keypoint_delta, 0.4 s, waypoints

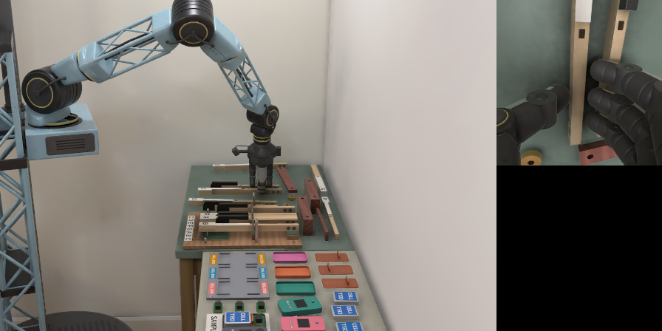R 49 797 2126, 0 98 21, -1 -21 98, 17, tips 0 -21 176, 30 19 178, 0 19 178, -30 19 178. Camera 833, 0 32 95, 100 0 0

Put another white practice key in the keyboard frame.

R499508500501501495501500504t500500500i500500500m500501500r500499500
